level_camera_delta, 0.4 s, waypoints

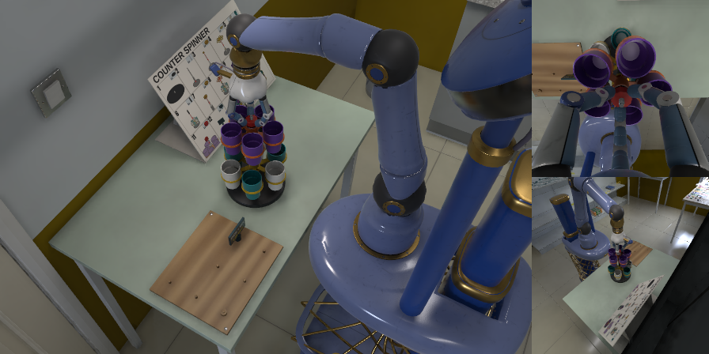R -61 887 864, 0 100 0, 88 0 48, 23, tips 0 -17 146, 17 10 146, -20 11 146. Base. Camera 1156, -2 79 61, 100 2 0

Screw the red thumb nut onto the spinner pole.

R501501502500576500485t500510496i483495492m517492492 B500500500
